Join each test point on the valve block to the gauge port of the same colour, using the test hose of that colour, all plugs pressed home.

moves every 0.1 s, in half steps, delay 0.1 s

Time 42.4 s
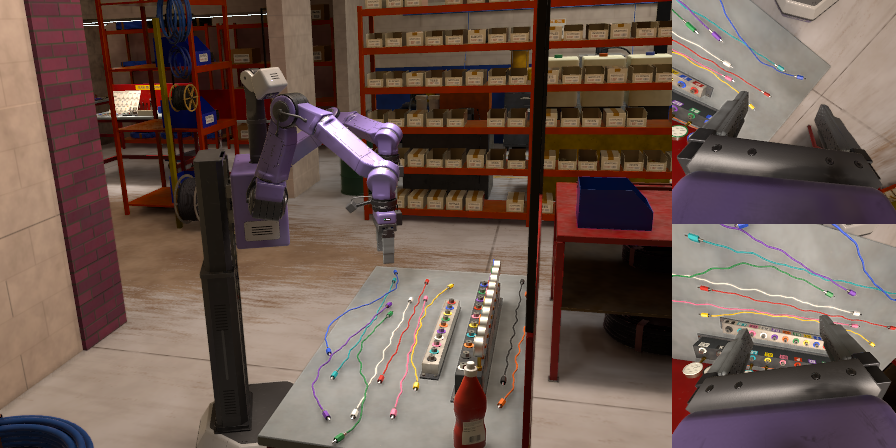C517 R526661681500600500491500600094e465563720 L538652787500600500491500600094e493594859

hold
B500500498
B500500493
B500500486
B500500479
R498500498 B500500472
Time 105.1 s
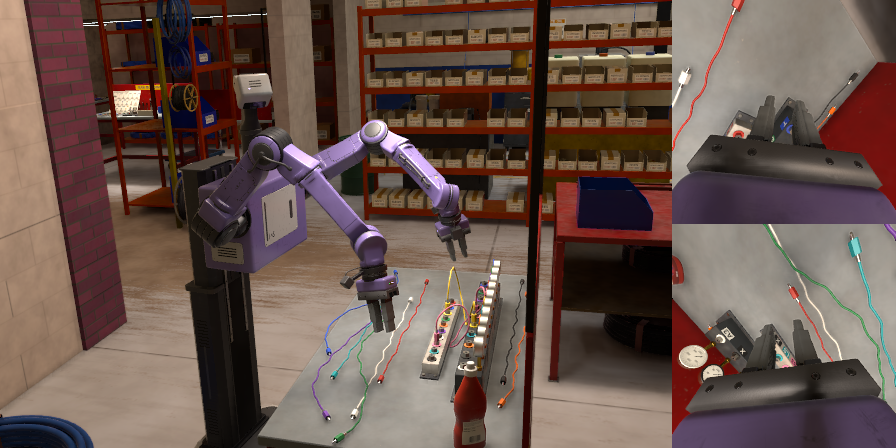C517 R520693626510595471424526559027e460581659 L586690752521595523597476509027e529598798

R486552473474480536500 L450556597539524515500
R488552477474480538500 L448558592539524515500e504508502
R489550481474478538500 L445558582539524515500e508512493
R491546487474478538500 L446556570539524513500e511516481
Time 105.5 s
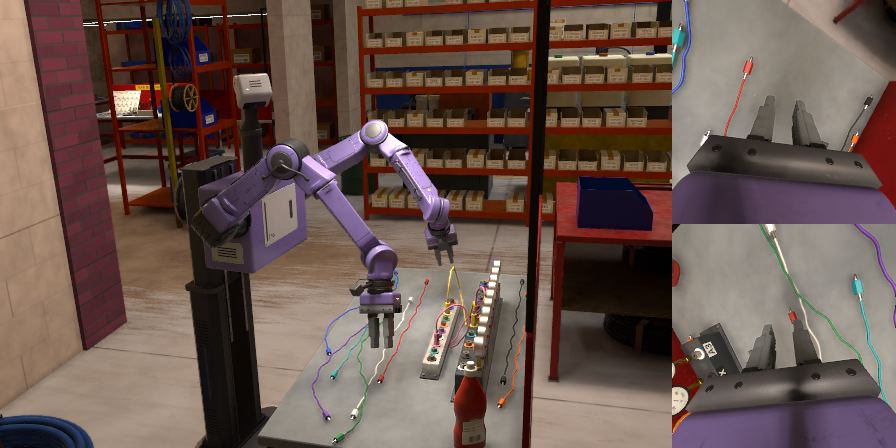C517 R518702622494590457413516547027e469590664 L578700768518590541598484491027e529599799

R493540490476478534500e544558527 L451550553539524513500
R495534492476480530500e535554518 L456542539535522512500
R498524494479484523500e524542506 L468532524529518510500
R498516496485488517500e516530501 L475522516521512509500
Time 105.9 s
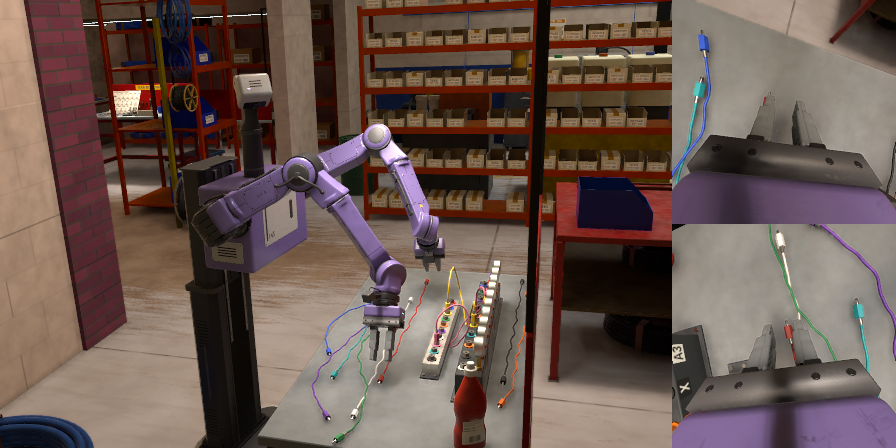C517 R517708620483581444406504534027e476599667 L570708777518581556597495475027e531602794

R498508498491492511500e508518493 L485512509512508505500
R498506500e501508492 L490506505
Re499504490
hold
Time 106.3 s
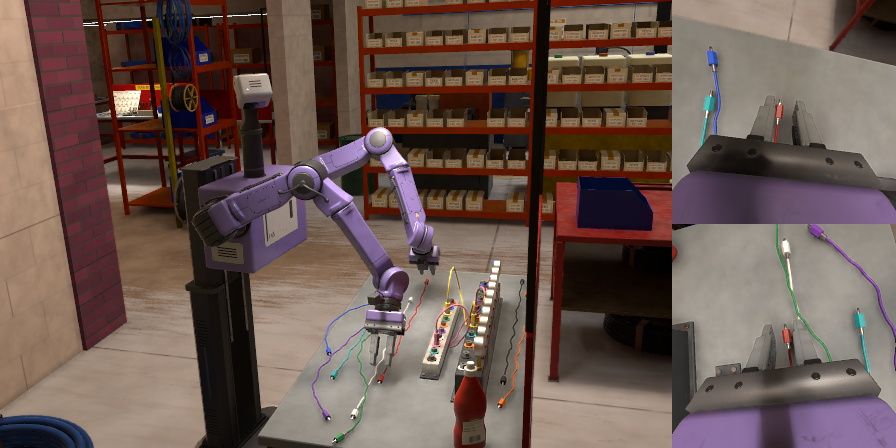C517 R516710620481577439404500529027e477601666 L567710778519577561595500470027e531603791

hold
hold
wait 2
L498498502
L496496502
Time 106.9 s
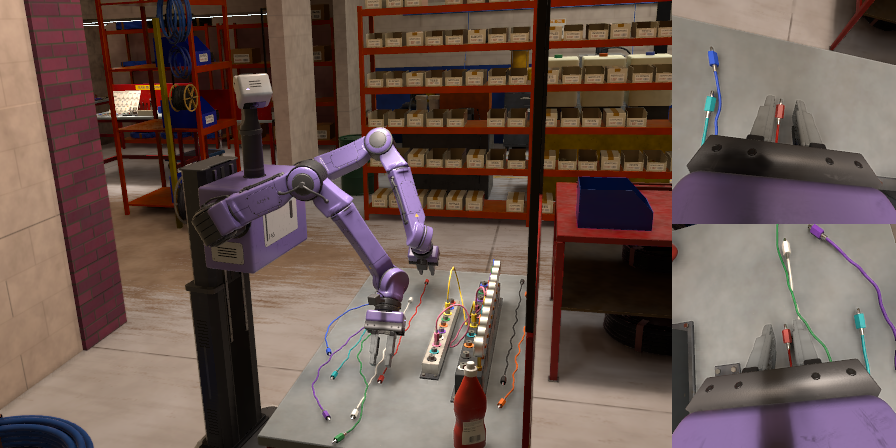C517 R517710620481577439404500529027e477602666 L567710778519577561595500470027e531603791

L494496504
hold
hold
hold
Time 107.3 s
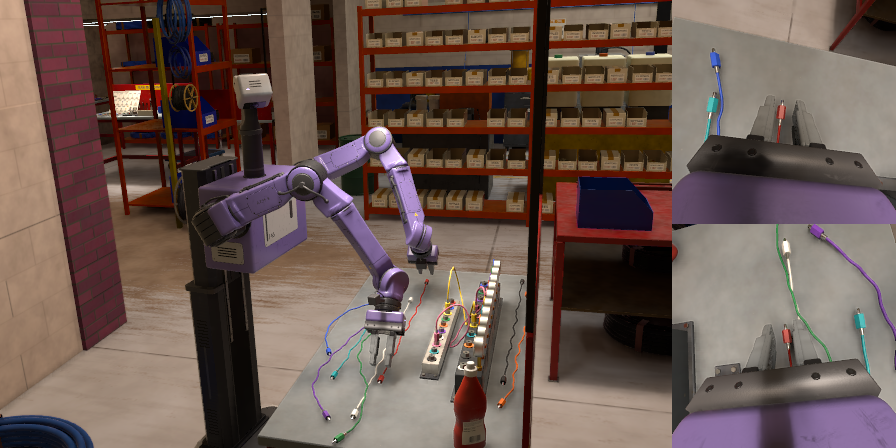C517 R517710620481577439404500529027e477602666 L566710779519577561595500470027e531602792

R500512500 L500512500
R500524500 L500526500500498500500
R500538500500502500500 L500538500
R502542500 L500542500502496498500
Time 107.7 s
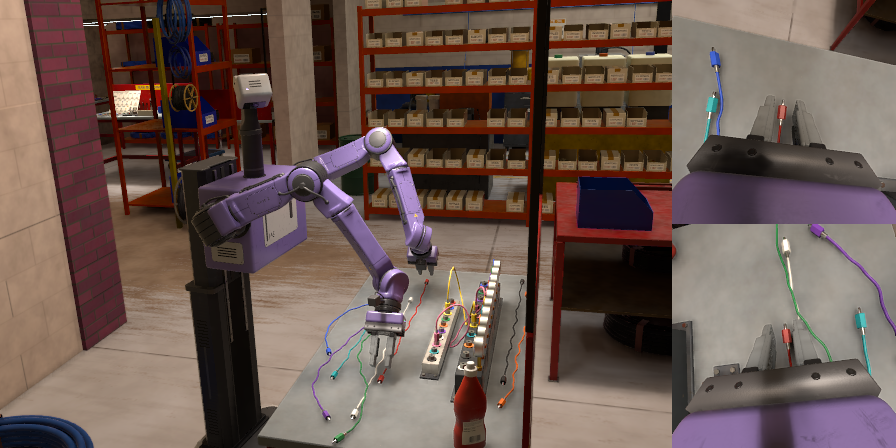C517 R516712620481577439404500530027e478604666 L566712779519577561596500471027e532604790

R500540500 L500538500
R500532500 L498532500
R498522500 L500520500500500500500
hold
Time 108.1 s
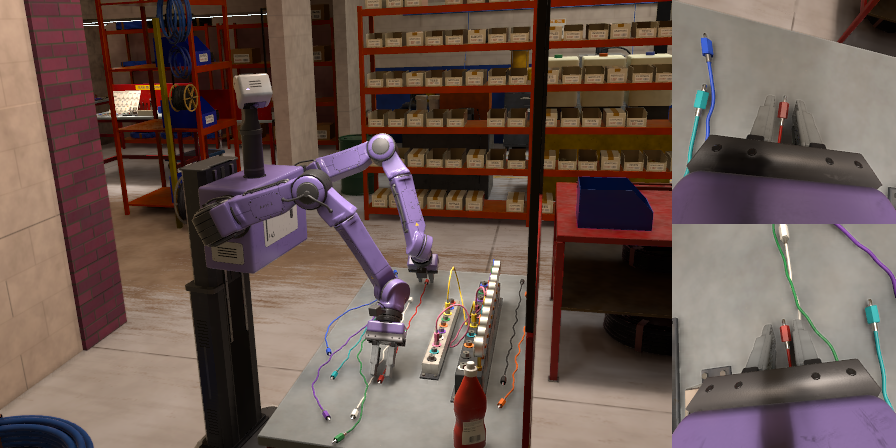C517 R517718620480577439405500530027e479608666 L566718779518576562596500472027e533608787

hold
R500508500502500500473 L500502498500500500473
hold
hold
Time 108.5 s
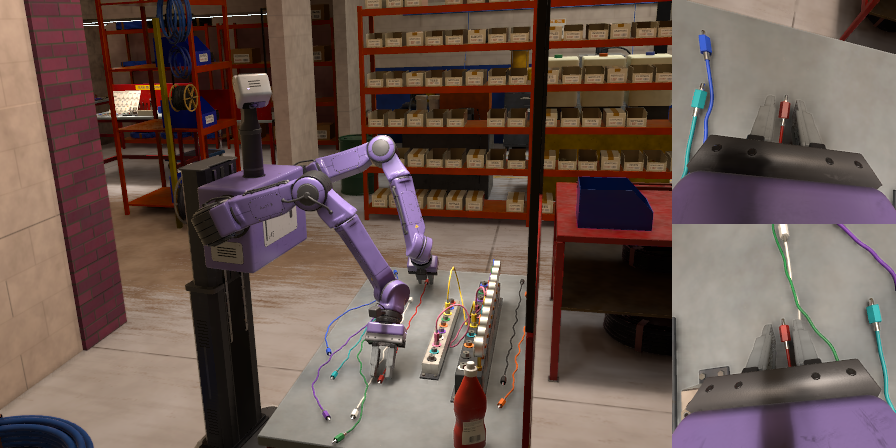C517 R516718620480576439405500530013e479609665 L566719779518576562596500472013e533609787

hold
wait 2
R506496500 L504494496498500500500
R512482501504502496500 L507484491496498498500
R520460505509508487500 L511468485486492495500e492476531
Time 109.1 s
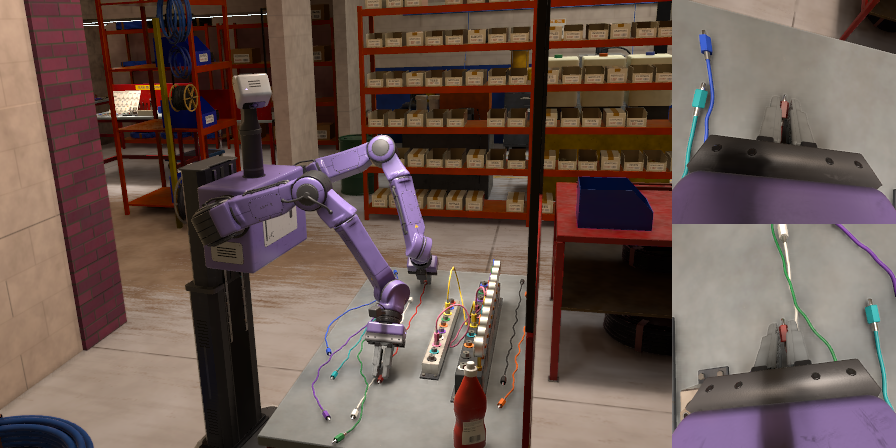C517 R517718620480577439405500530013e479608665 L566718779518577562596499472013e533608788

R529436508515514481500 L511454481477486491500e489466545
R537418520520518475500 L512440475469480488500e484460559
R548410531524520470500 L514434467463476486500
R559412540526522468500 L517430459461476487500
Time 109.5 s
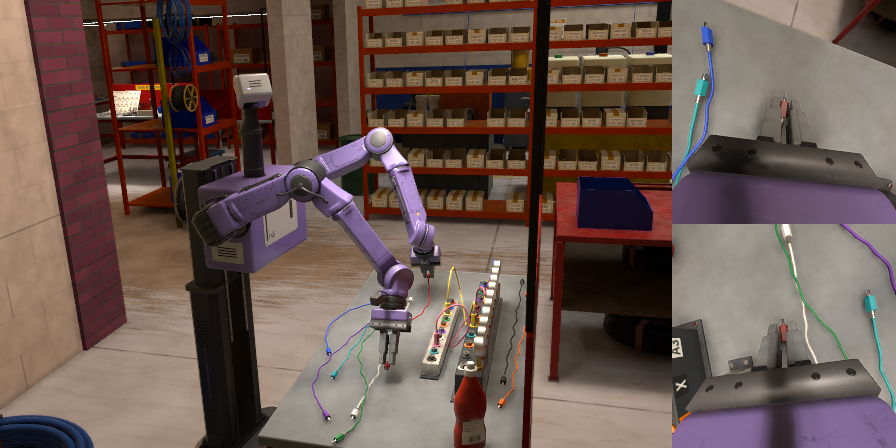C517 R523706623486585449408508539013e474598662 L569710775518584551598490483013e531602796

R567416546528522468500 L517430453461474487500
R572420553528522468500 L517432451461476487500
R572422557528522468500 L517434447461474485500
R574424561528522468500 L516434445461474485500e477478544
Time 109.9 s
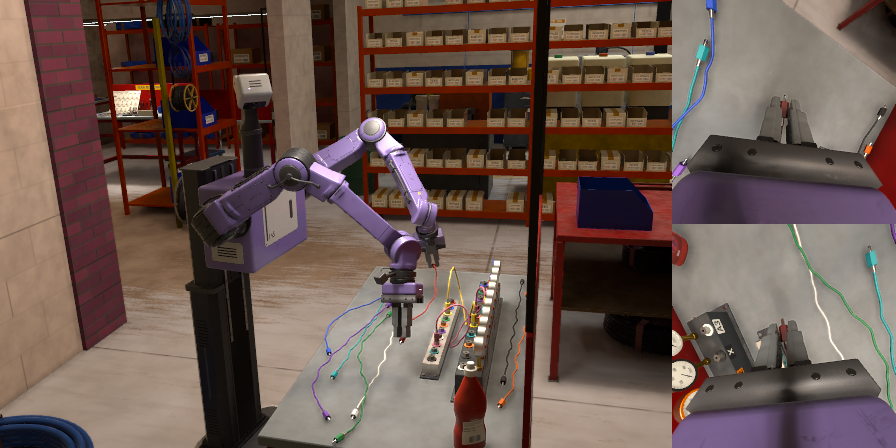C517 R534693631497593464417517552013e469592659 L572698767519592534598480500013e526595804

R574426563528524468500 L516436443459474485500
R576428565528524468500 L516436439459474485500
R577430567528524466500 L516438439459476485500
R579434569528522466500 L516438435461476485500
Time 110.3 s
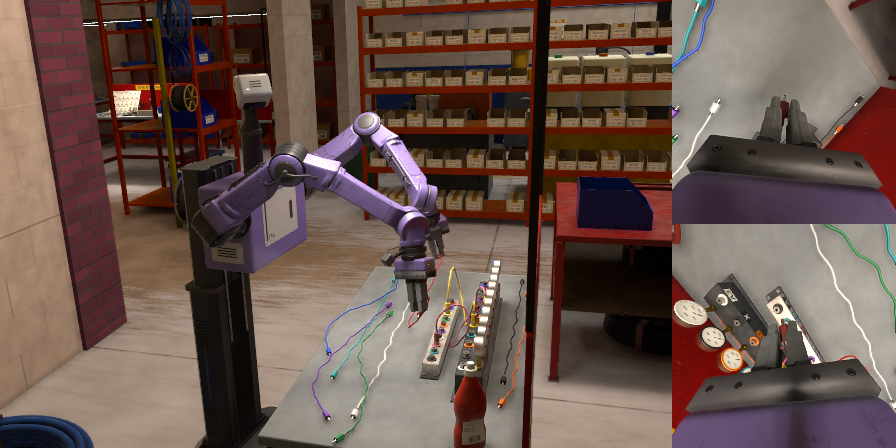C517 R547680642510597479428522566013e466589658 L574688757524596515594473520013e522592810

R579438571528522466500 L514442431461476487500
R579444577528522466500 L511446427461474487500
R581450581528522468500 L511450423459474485500e490488505
R582458585528522468500 L507456421459474485500e492490499
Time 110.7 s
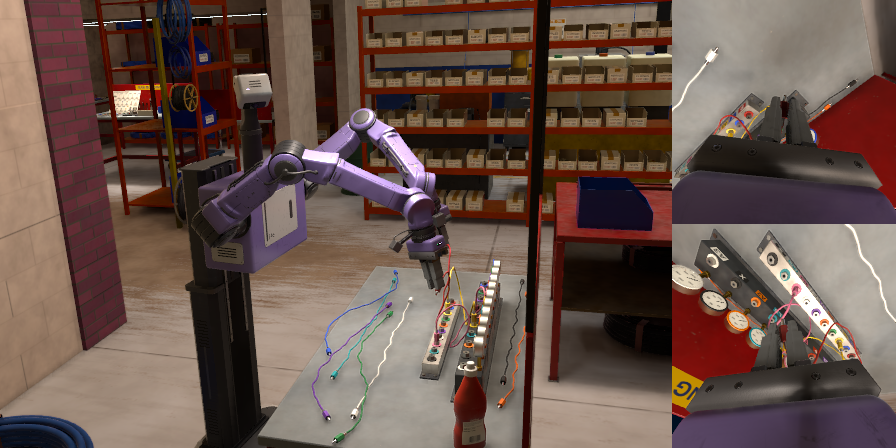C517 R558672652525596490440523577013e466588659 L576679747530595500589473537013e520590811

R582464589528522468500 L505462418459476485500e493488492
R580474593526522466500 L500472414461476485500e495484478
R578480595526522466500 L498484412461476485500
R576488595528522466500 L494502414461474485500
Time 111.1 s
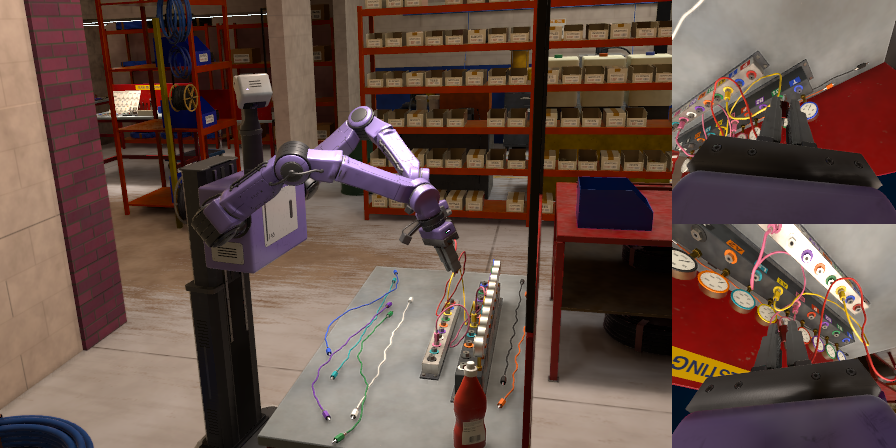C517 R572666667541591500455520587013e469590663 L577673733540590484579475556013e519588810

R576494595528522466500 L495520420459474485500e498484444
R576506593528522466500 L494540436459474485500e504494446
R574522587528522466500 L495558452459476485500e519516461
R556552560526522466500 L496572468461476485500e539548487
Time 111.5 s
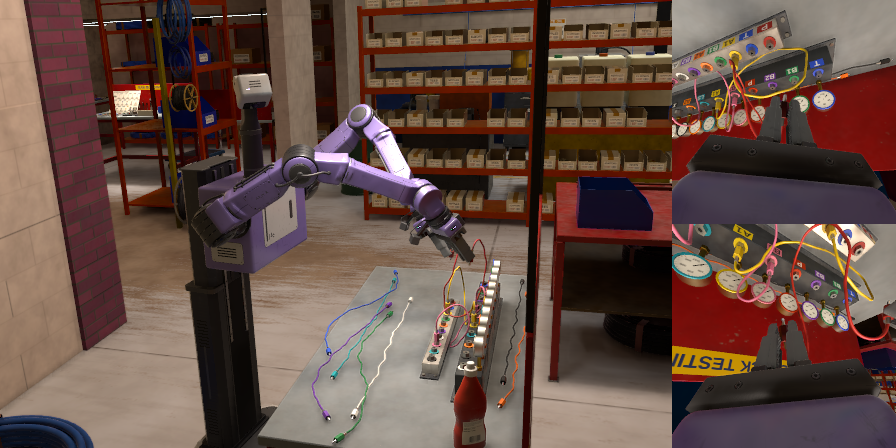C517 R584665683558581508470512595013e473593670 L577677720551581471568483572013e519585801

R536578528526522468500 L499578478461478487500e557580512
R514594503522520470500 L501574486465480486500e558594524
R503596492519516477500 L501568492469484488500
R497586492511510485500 L502560496479488491500
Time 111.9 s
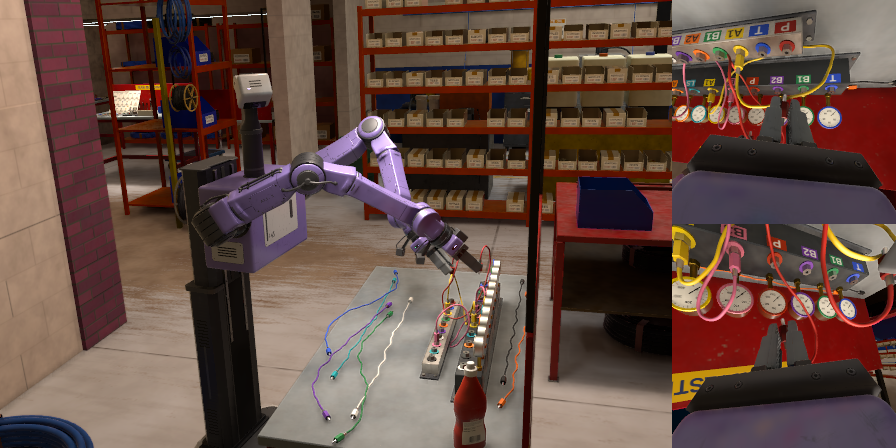C517 R590677688572569511483502599013e477599674 L577689717561570463557494582013e527595800

R498570494505506492500 L500550500
R498552500 L500538500
R498538500 L500526500
R500522500 L498516500
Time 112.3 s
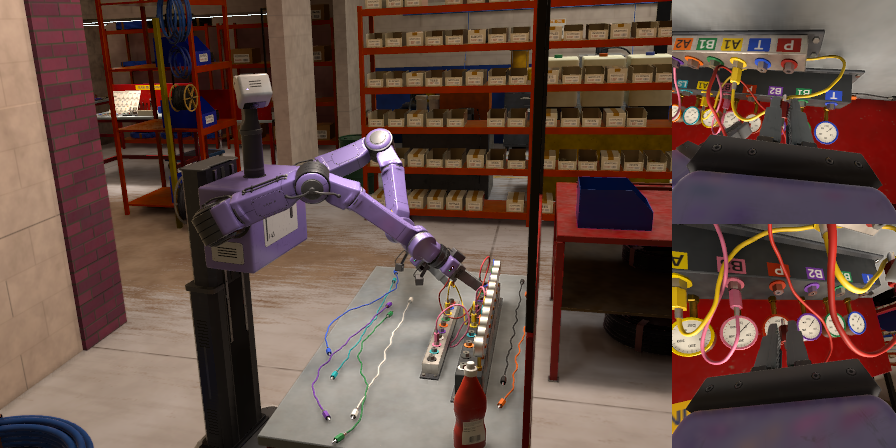C517 R590689688576564510487499599013e480606674 L577698717564565460553499585013e532607801

R500512500 L498508500
hold
L500502500
hold
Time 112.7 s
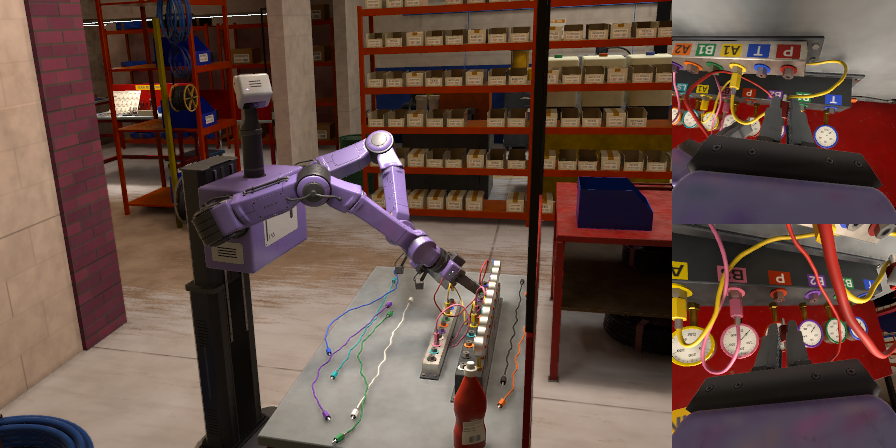C517 R590691688576564510487499599013e480607674 L577699717564565460554499584013e532607801

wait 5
R500502498 L492492503
R498504498 L484484505498500498500
R498508498 L474488508
R498510500 L473500510
